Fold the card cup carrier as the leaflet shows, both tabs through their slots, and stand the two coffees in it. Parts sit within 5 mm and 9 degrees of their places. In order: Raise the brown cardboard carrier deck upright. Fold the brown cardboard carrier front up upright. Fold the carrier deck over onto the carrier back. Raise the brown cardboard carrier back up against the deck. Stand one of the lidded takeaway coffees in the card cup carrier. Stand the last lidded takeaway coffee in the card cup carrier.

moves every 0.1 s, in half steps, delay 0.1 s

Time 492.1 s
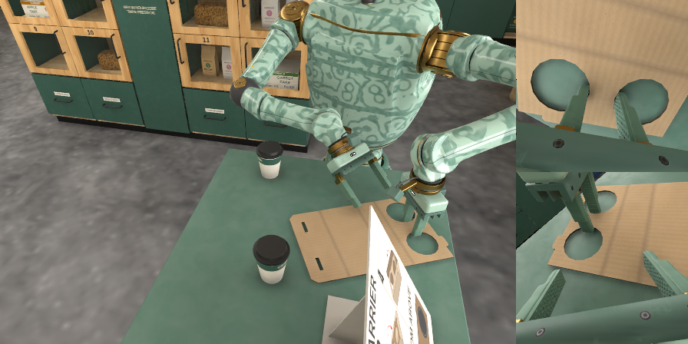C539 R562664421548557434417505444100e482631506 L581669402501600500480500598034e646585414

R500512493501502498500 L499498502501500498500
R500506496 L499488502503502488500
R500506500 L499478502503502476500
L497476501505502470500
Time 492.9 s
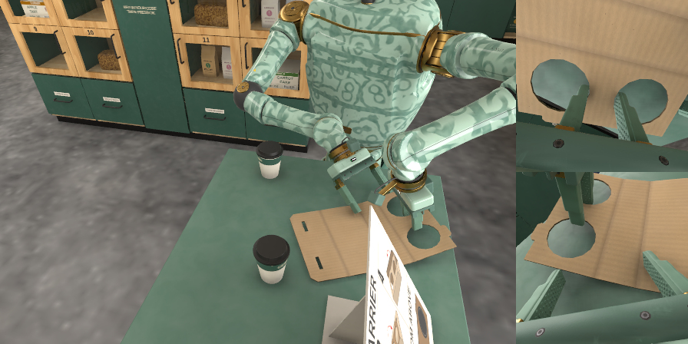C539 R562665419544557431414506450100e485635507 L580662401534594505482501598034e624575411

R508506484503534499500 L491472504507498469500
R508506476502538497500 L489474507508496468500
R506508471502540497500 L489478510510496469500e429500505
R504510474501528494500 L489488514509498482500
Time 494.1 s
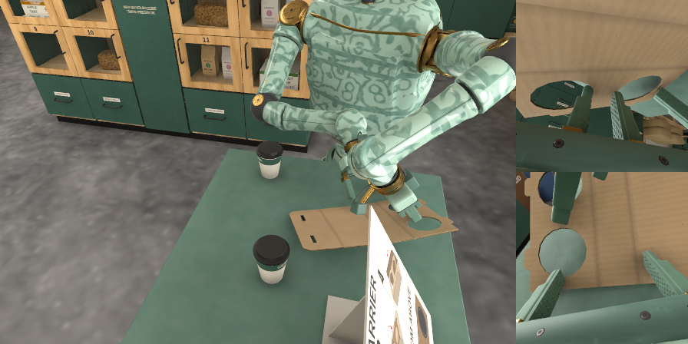C539 R562664417520557420403504478100e496644506 L579656400557582509481503598025e606573412

L496522507500506538500
L493522507499506539500
R503498495503490495500 L493520507502506539500
R503482499503484495500 L493520507502506539531
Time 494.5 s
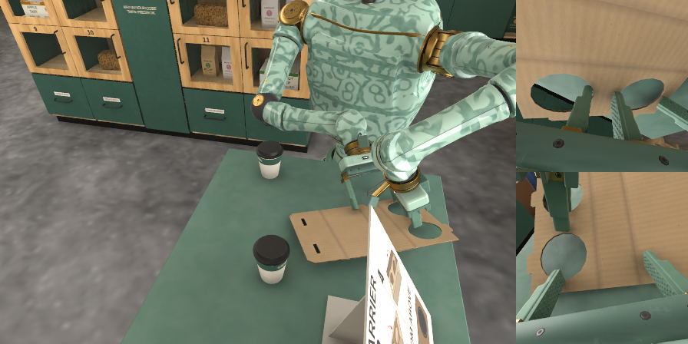C539 R562665417521557421403504478101e497644506 L580661400535594505483501599025e621575410

R500480507500476496500 L496520502497506538500
R497488520500470500500 L504518500497506536500
R493494522499468502500 L504516500497504531500
R491498522499468502500e456470510 L501514498497502527500
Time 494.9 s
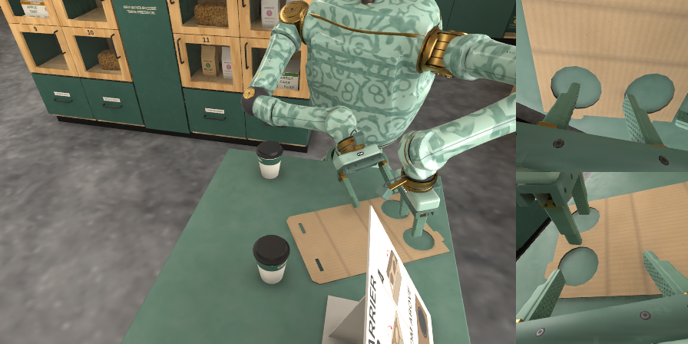C539 R562662419535557426408505460100e490638506 L580665401508600502488499599056e638580412

R491498522501468503500e460466508 L500508500
R493496522501470503500e465462504 L502502501500500504500
R494498513499480502500
R497500505
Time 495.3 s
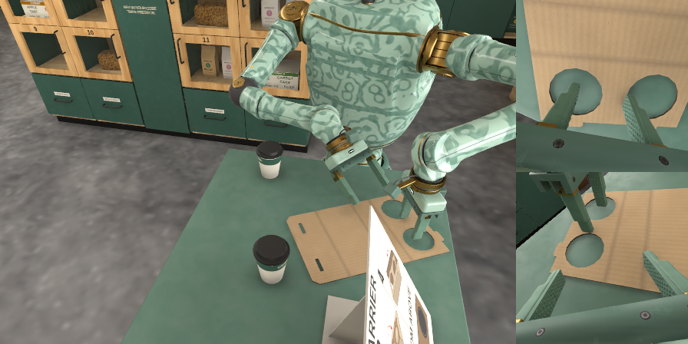C539 R560661423550557435420503440100e480630507 L580667400499600501489499599056e646584414

hold
hold
Le500508500
Le507520500
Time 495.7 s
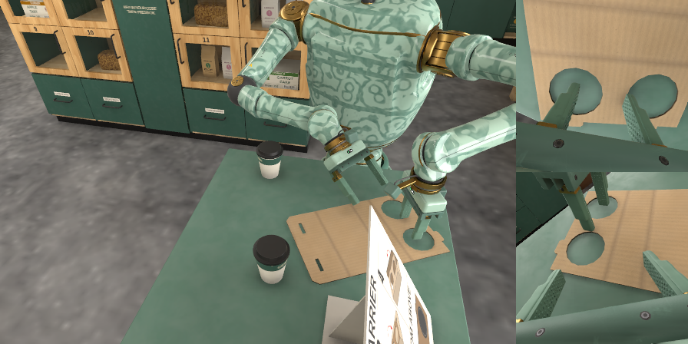C539 R560661423550558436420503440100e480630507 L580667400499600501489499599056e646584414

Le507524500
L499500502e507524500
Le509522501
hold
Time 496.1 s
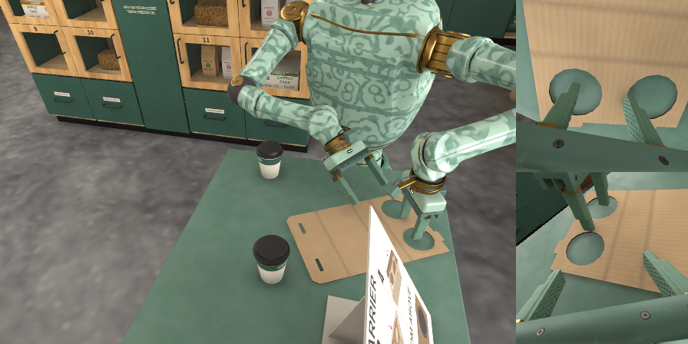C539 R560661423550558436420503440100e480630507 L580667400499600501489499599056e647588414

hold
hold
hold
hold
R499508502503496499500 L500500514498490499496e500494500
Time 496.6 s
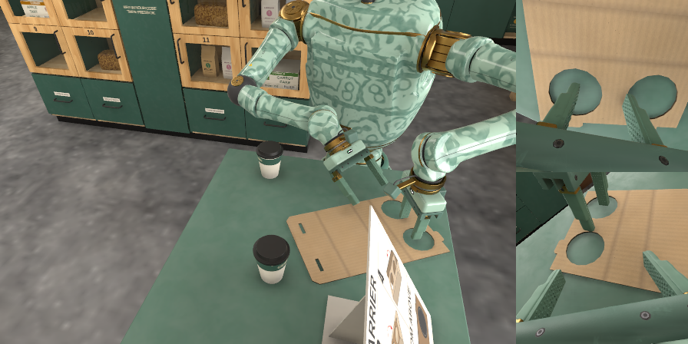C539 R560661423550558436420503440100e480630507 L580667400499600501489499599056e648590414

R496516500505492496500 L502500527498478499500e497486501
R494518499503490495500 L502500523498480499500e497488501
R493514500502492497500 L500500514499488497490e494492499
R494510501501494498500 L500508507e492494497
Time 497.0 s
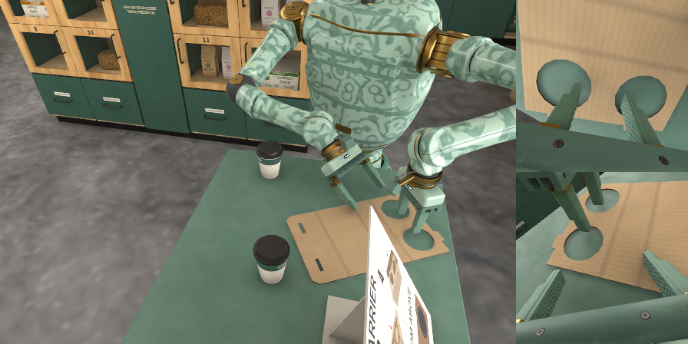C539 R559665423556558440424506435100e479628507 L580667405500600500476500597042e647588414

R496508500501496498500 L501512503500498500500e494492499
R500506500501496498500 L502512501e494494499
R499508502 L500508500e498496499
R499508502 Le498500499
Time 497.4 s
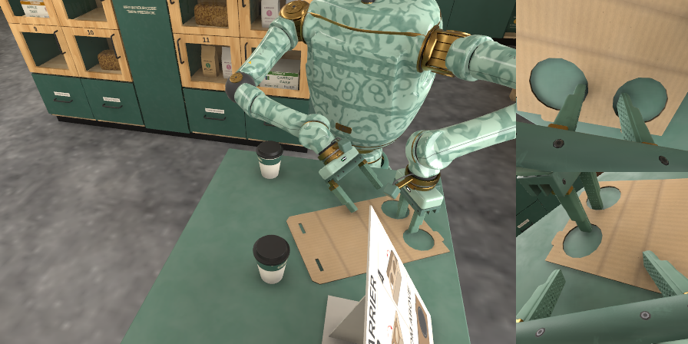C539 R558665422558557442426507433100e478627507 L580669405500600500475500597042e646586413

hold
hold
hold
L500502500500500500478
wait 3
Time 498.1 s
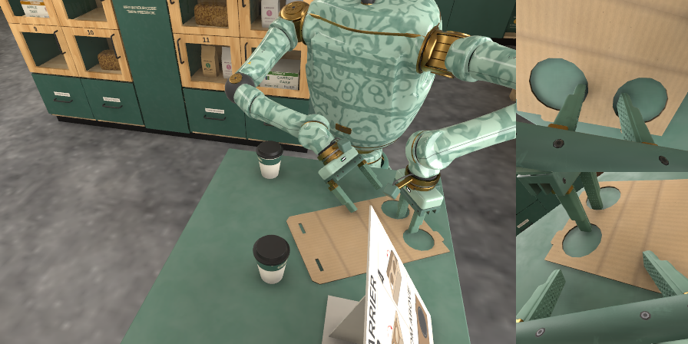C539 R558665422558557441426506433100e478628507 L580669405500600500475500597042e646586413

hold
hold
L500496500503500492500
L500484500505500480500e453464489
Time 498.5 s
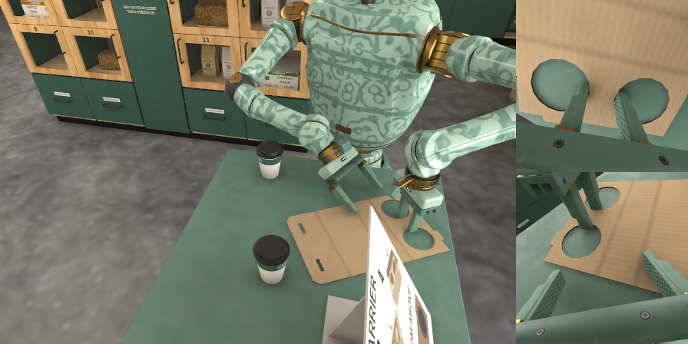C539 R558665422558557441426506433100e478628507 L580669405501600500475500597034e646586413

L498474499508500472500e435454488
L498474499507500469500e430462492
L497476498506500471500
L495476497506500471500
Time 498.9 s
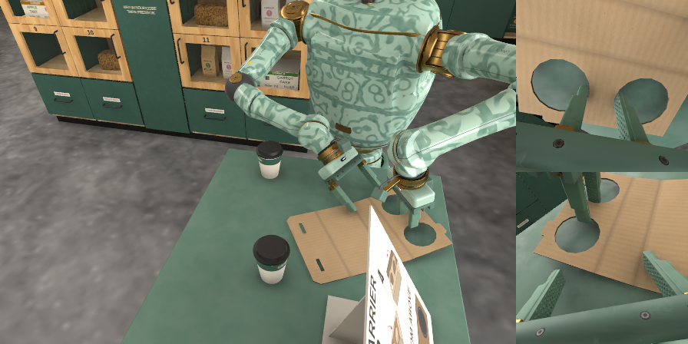C539 R558665422558557441426506433100e478627507 L580665405522597506475500597034e633578411

L494474499507500469500
L491474499507500469500e432488500
L489474498507500469500
L489476498507500469500
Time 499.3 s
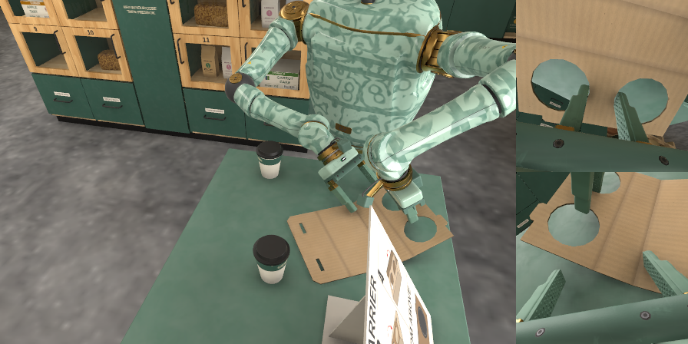C539 R558665422558557441426506433100e478628507 L578659404547587513475499597034e613574411

L491480499505500477500
hold
hold
hold
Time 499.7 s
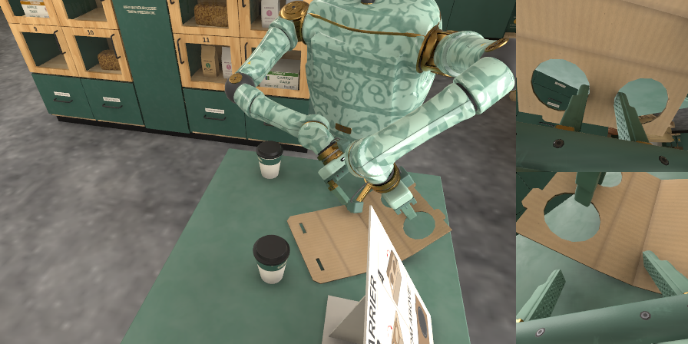C539 R558665422558557441426506433100e478628507 L577656404556582514475500597034e606573412

R507508497503512499500
R511508493503526499500
R512506489504534498500
R508506486504536498500
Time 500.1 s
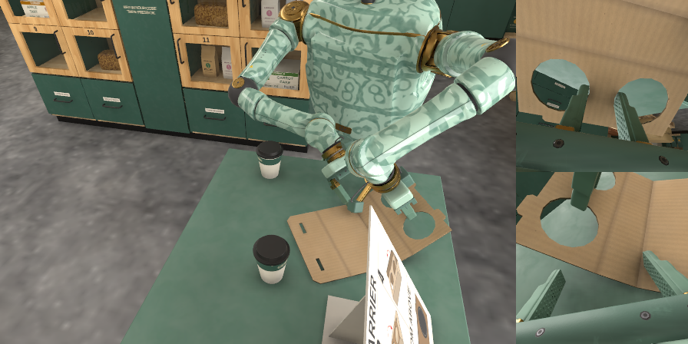C539 R559665421550557435418506442100e480631508 L577656404555582514475500597034e606573412

R507504485503538499500
R505504484503538499500 L500498500500500500518
R504504486502534497500
R503502488502530497500 L500494500499500502500
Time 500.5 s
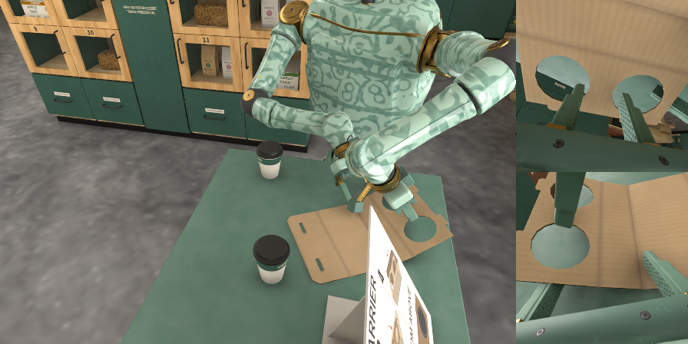C539 R561666418531557424406506466100e489640508 L577656404555582515475500597052e606573412

R498504492502520497500 L505476503496500514500
R493504496501508498492 L513458506494500529534
R492504497 L522460507492500535500e611486503
R490504496502502497490 L527472505492500535500
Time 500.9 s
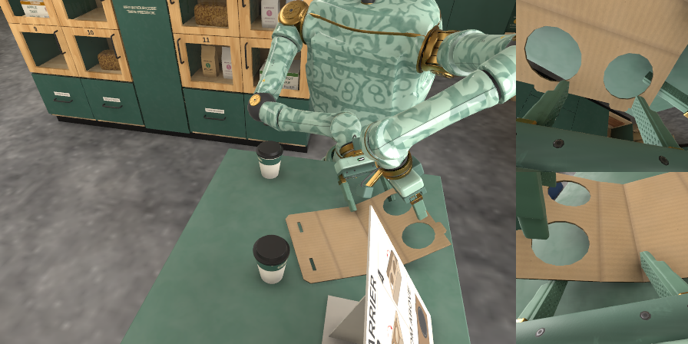C539 R560666417523557421403506476092e494644507 L579649405539591510475500597086e622569412

R489504498 L531480503492500535500
R489506498502500497491 L533484504492500535500
R489506498 L532484506492500535500
R489506498501502498491 L530486505492500535500
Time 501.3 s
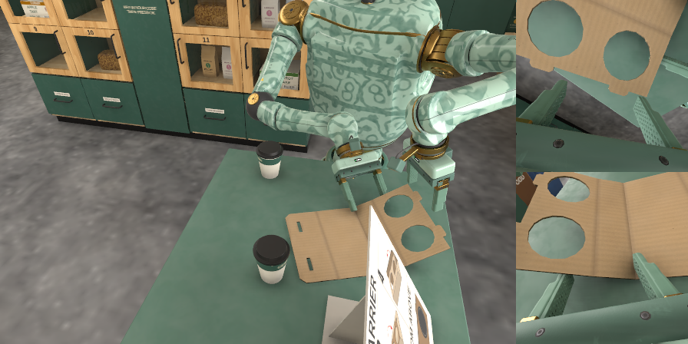C539 R558666416524557421403507476076e493643508 L586646406516599504476500597086e642571416

R488506497 L524488503492500535500
R489506495504502498491 L517492503492500535500
R486506496 L509496501490500534500
R489506498502502497491 L504500498492500532500
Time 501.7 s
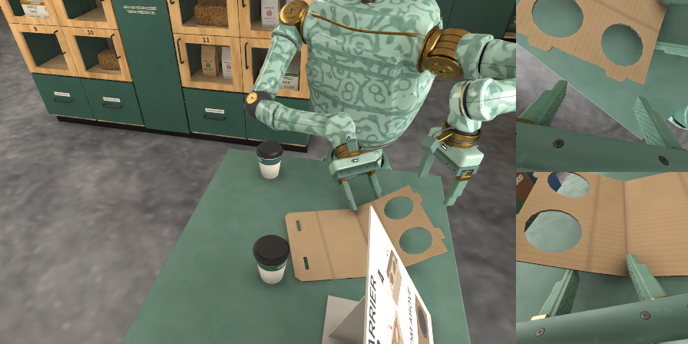C539 R556666416523557421403506476061e492643508 L590643407488599497476500597086e665585425

R488506497 L499500497493500533500
R489506498501500498490 L498500499492500535500
R488506497502502501500 L498498499491500537500
R489508498502502501489 L499498497492500535500e528588560
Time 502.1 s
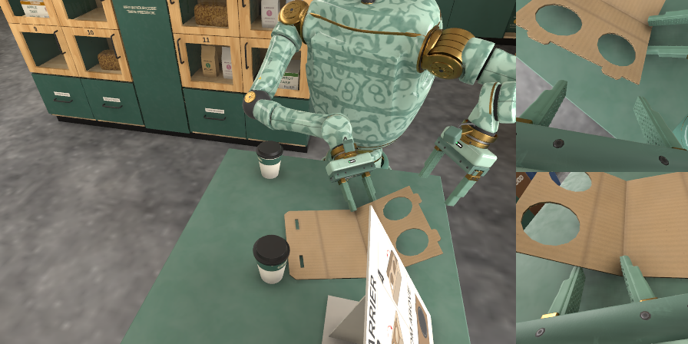C539 R554666415523557421403506475045e490642509 L590643406463592490475500597086e676606435

R489508498501502503500 L499498497492500535500
R488510497502502504488 L498498499492500535500
R486510496502502504500 L495498497491500537500
R483516497503502502484 L490500494491500537500
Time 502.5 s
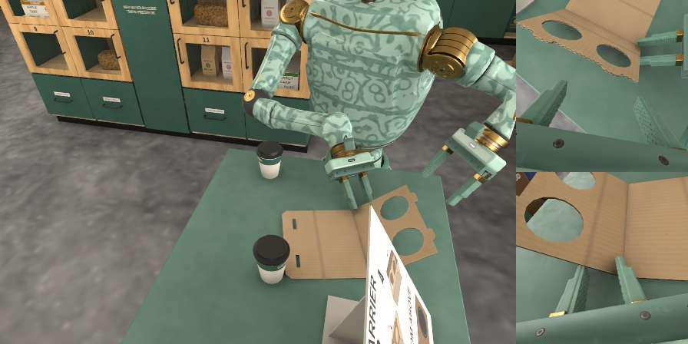C539 R553665415521556420403501475035e490641508 L591642406436575483475500597086e680629452

R483514497503502502500 L478500493492500535500
R483516497502502504477 L469500493492500535500
R483516497502504504500 L460502489491500537500
R484516495503504502468 L452504486491500537500
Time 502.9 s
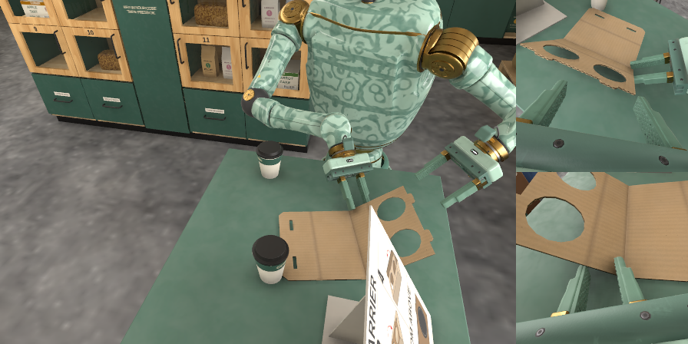C539 R551665415519556419403497475032e489641508 L586643404420557479475500597086e677640460

R488514497504502500500 L450504485492500535500
R492514497 L454504488492500532500
L471502494495500520500
hold
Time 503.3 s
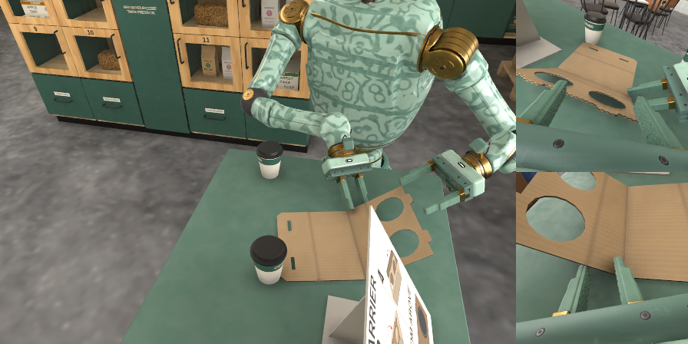C539 R550665414518556419403496475031e489640508 L575644402409533477475501597086e667654466

hold
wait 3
L499500497
L500502496
L499502497
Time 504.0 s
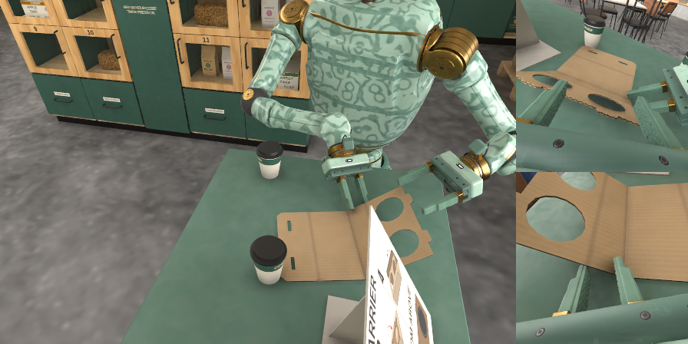C539 R550665414518556419403495475030e489640508 L576644401409533476475501597086e667654466

hold
hold
hold
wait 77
R499506502505502496510 L517496499
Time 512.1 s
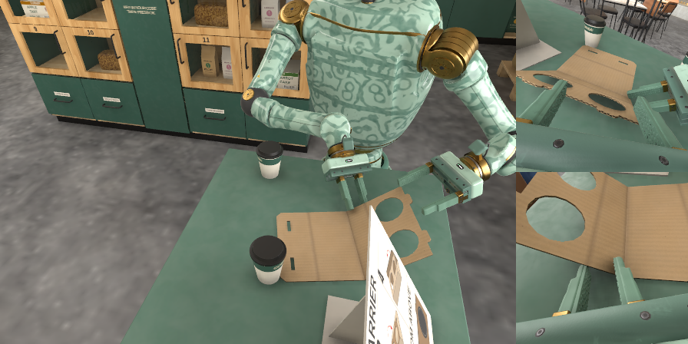C539 R550665414518556419403495475030e489640508 L576644401409533476475501597086e667654466

R502498504505502496512e506506499 L534490498
R503498502504502498500 L535490501
R504490500502500497516 L529490502
R506488499505492489500 L525492501
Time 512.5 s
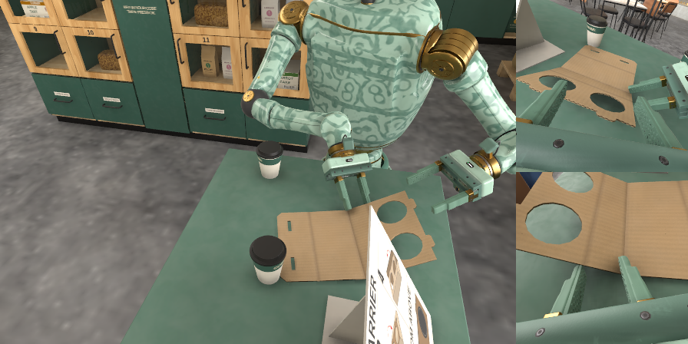C539 R551665415518557420403496476056e489641508 L582642401409533476475501597086e670652469

R508488498505484480522 L519496500
R507492500505480484500 L512498500
R508496503501478494519 L507498500
R507502504501480498500
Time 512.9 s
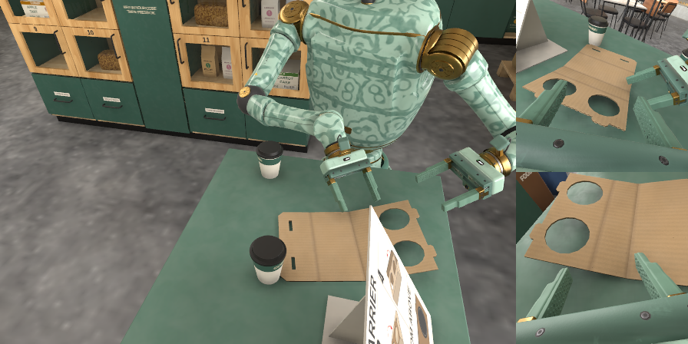C539 R552663414531557424406507467080e486637508 L585641401409533476475501597086e671652470

R505504503500482500500
R502502501500488500500
hold
hold
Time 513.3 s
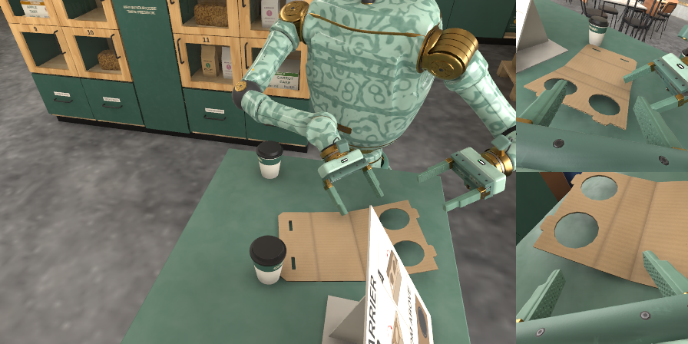C539 R553663414541557429411507455100e483633507 L586641401409533476475501597086e671651470

hold
hold
hold
L501498503
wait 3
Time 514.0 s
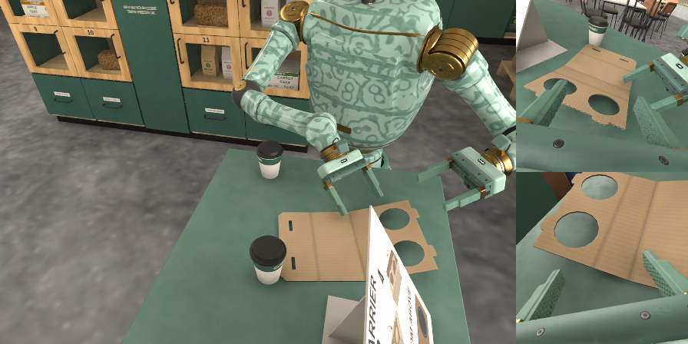C539 R553663414541557429411508455100e483633507 L586641401409533476475501597086e671651470

L474506493501504487500
L447510483504508472500
L439512476503510464500
L443512478503510464500
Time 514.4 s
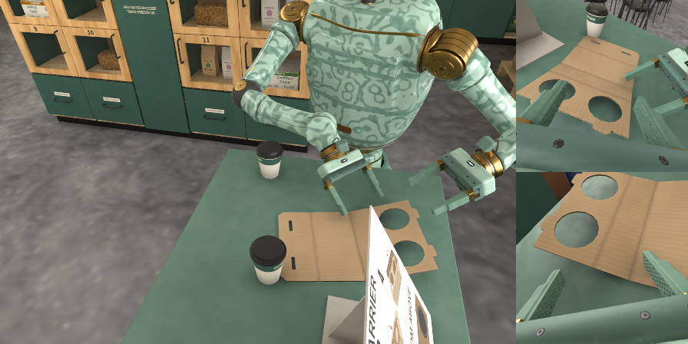C539 R553663414541557429411508455100e483633507 L578642399413546481480502598086e672647460

L443510481503508464500
L444508479503508464500
L451508476502508466500e451434408
L457508478502506471500e435476431
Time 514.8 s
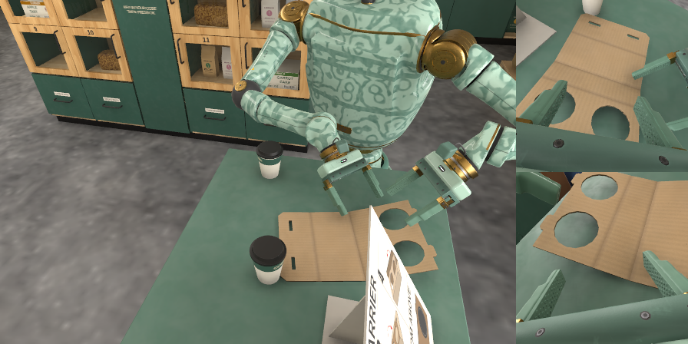C539 R553663414541557429411508455100e483633507 L565645394427568489488503599086e668628435

L456506480502508471500e417500441
L449506480503510469500e403494440
L444508479502508466500e397484443
L444512479503508464500
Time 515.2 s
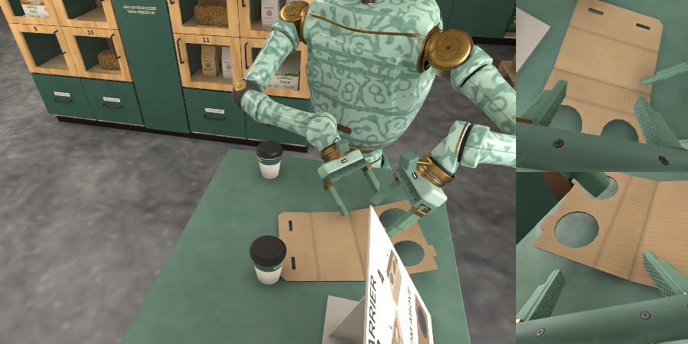C539 R553663414541557429411508455100e483633507 L555647389445583496495502600086e651625420

L443516481503506464500
L444524484501504465500
L445534489499504464500
L446542492499502464500
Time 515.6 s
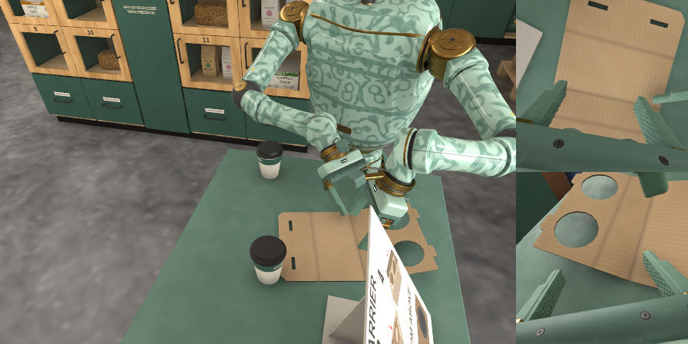C539 R553663414541557429411508455100e483633507 L542653385470595501500499600086e627620411

R506502499499502502510 L446548492498500466500e392470499
R513510494497506505500 L446550492496500465500e387464507
R516514493497506505500 L461544495496500472500e407476513
R513512494498506503500 L482540498e457496509
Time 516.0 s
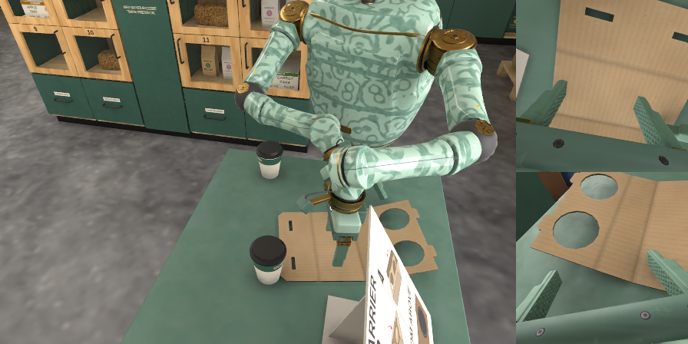C539 R555665413537557427410505457110e486636506 L530664383499600500501500600086e597612411

R510508495498504503500 L496532502e493506503
R509506496498504503500 L501520503
R503506499 L499510502
hold
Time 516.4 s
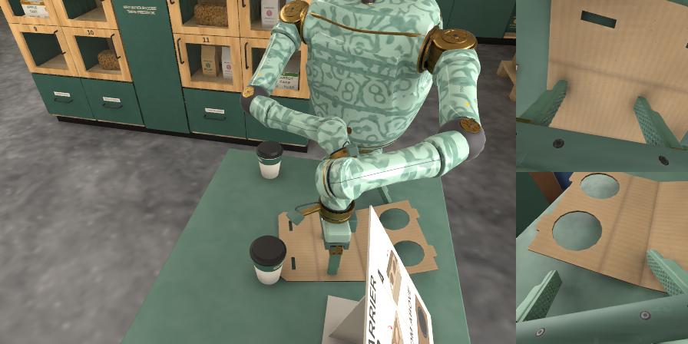C539 R557666412534557425408502460110e489637506 L530669383499600500500500600086e596613411

R500504500503500499500
L500506500
hold
R501504498501508498500
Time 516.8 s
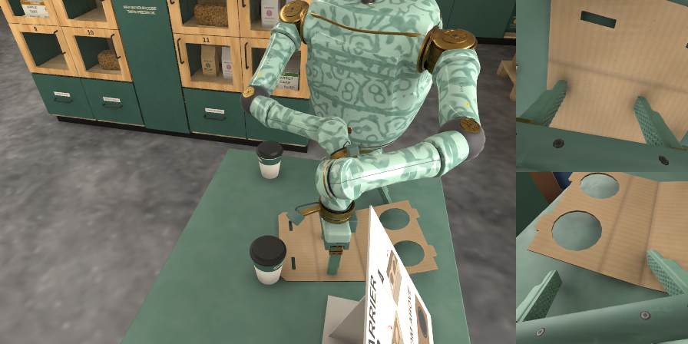C539 R557666412534557425408501460110e489637506 L530669383499600500501500600086e596613411

R502502489501524498500 L499508502
R503500483502534497500
R502500482503536495500
R500500481501538494500
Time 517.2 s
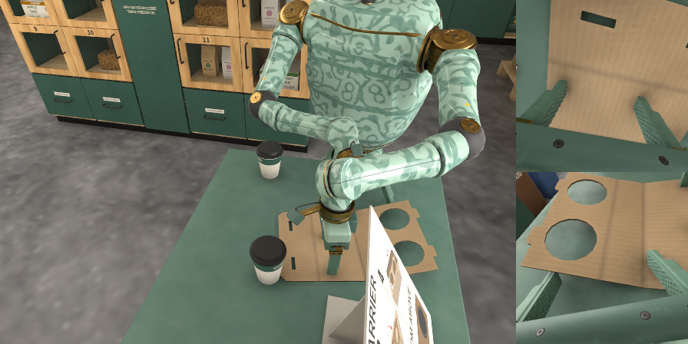C539 R557666410520557420403503477110e495641505 L530669383499600500501500600086e596613411

R498500480500538496500
R496500483500532496500 L500508500
R492500490500520496500
R489502495500512496491
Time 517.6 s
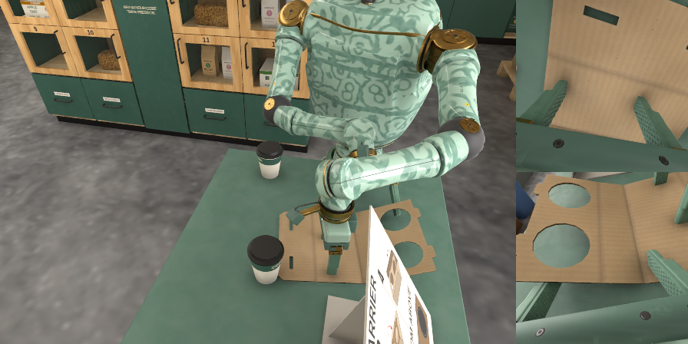C539 R557666407503557418400505501110e506645504 L529669383499600500501500600085e596613412

R488502497
R486504496501502498491
R487504499
R487504499500502500491
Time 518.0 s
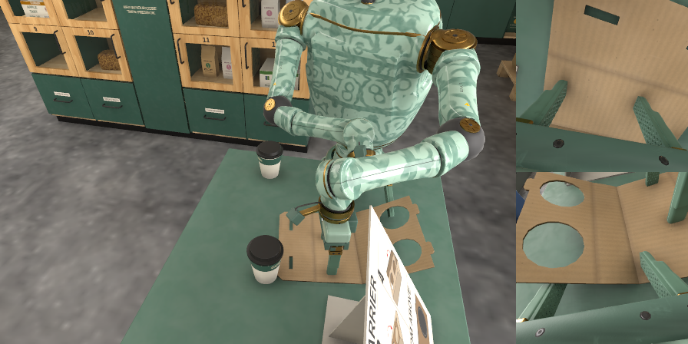C539 R555666407501557418400507503093e506645504 L529669383499600500501500600085e596613412

R487504499
R487504499501502498490
R487504499
R485504498503500499490
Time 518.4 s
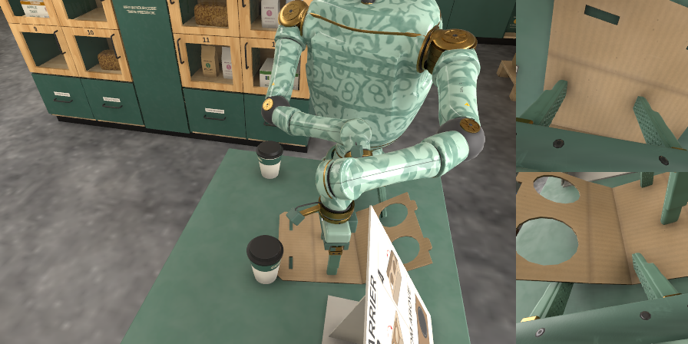C539 R553666407500557418400506504075e504646505 L529669383499600500501500600085e596613412

R485504498
R484504499501502498490
R484504499
R485504498500500500490
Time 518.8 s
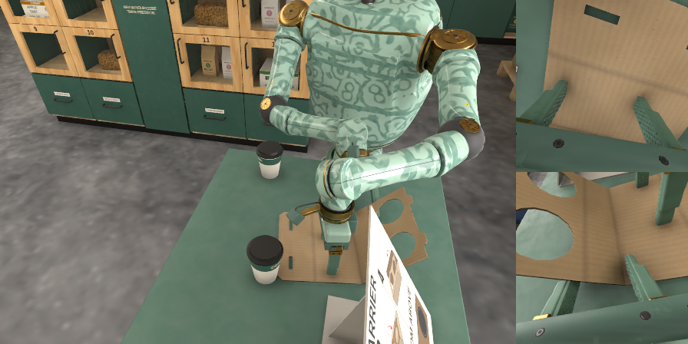C539 R551666407501557418400506504057e503646505 L529669383499600500500500600085e596613412

R485504498502500501500
R482504498502502501490
R482506498502502504500
R482506498501502506489
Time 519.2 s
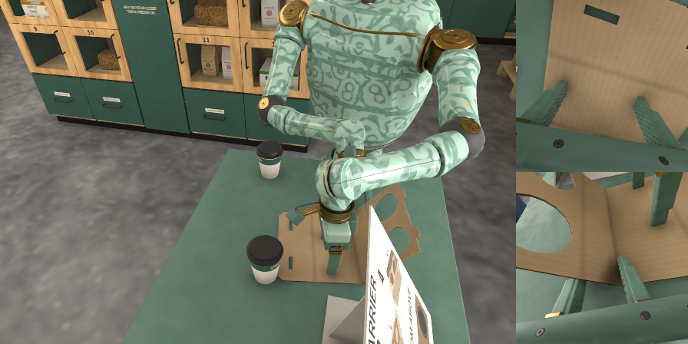C539 R549667407500557418400504504040e501645505 L529669383499600500500500600085e596613412

R483506497501502506500
R480508497501502506490
R479508496502500508490
R483508497503500507490
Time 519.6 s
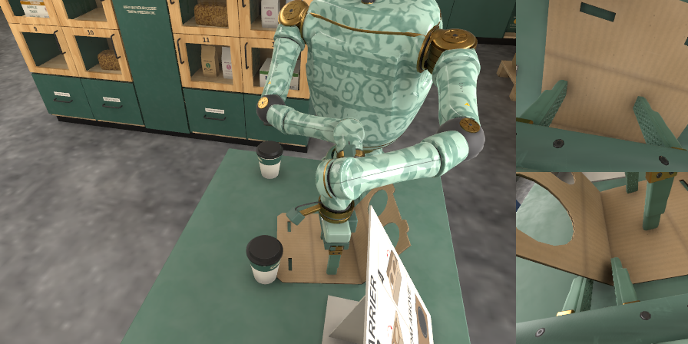C539 R546667407497557418400499504024e501645505 L529669383499600500500500600085e596613412

R483504497501502506488
R488504497501500503492
R492502497501500503493
R499502497
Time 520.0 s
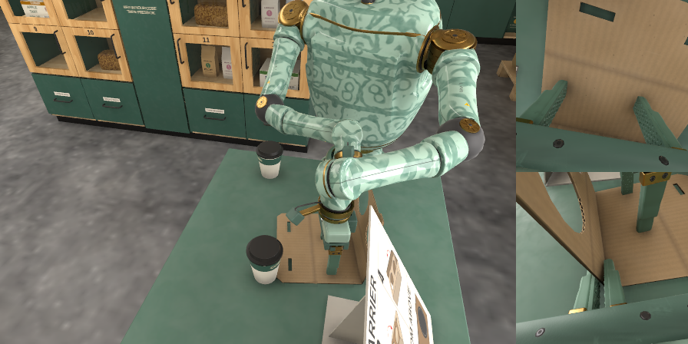C539 R544667407494557418400496504005e500644505 L529669383499600500500500600085e596613411

hold
hold
L500466500
L497422501500502500500
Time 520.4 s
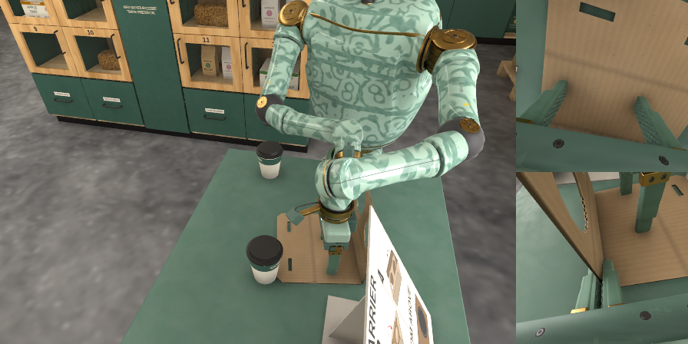C539 R544667407494557418400495505005e500644505 L529668383499600500500500600086e596613412

R502502501 L496400500500504500500
L497400501
L502400501499502506500
L510404504500502514500
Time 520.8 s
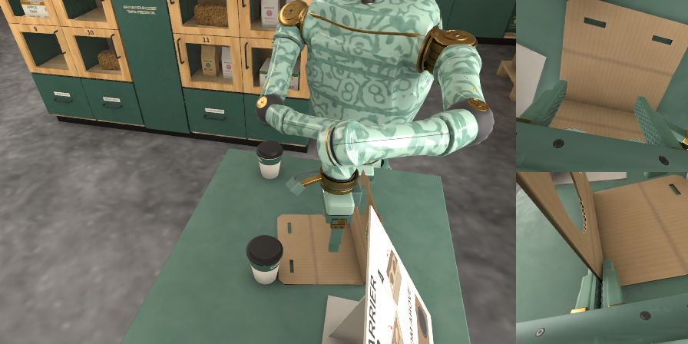C539 R544667407494557418400495505005e500644505 L528647383498600500502500600086e596602410

L523418505502502523500
L531432507503500533500
L536446506503500537500e589524490
L538460507503500537500e585536496
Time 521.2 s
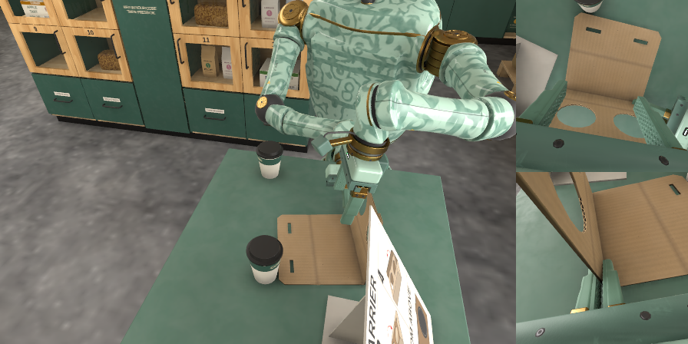C539 R544667407494557418400495505005e500644505 L534629384478598500503501600086e608596408

L540474508504500535500e588540503
L541484507504500535500e586542509
L542494505503502537500e587546516
L543500506503502537500
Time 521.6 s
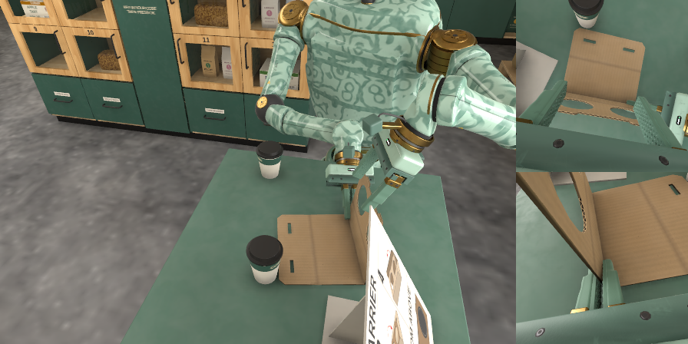C539 R544667407494557418400495505005e500644505 L544624385449586501503500600086e632607409

L543502506503500537500
L543502506503500537500
L543502506504500535500
L541504507504500535500
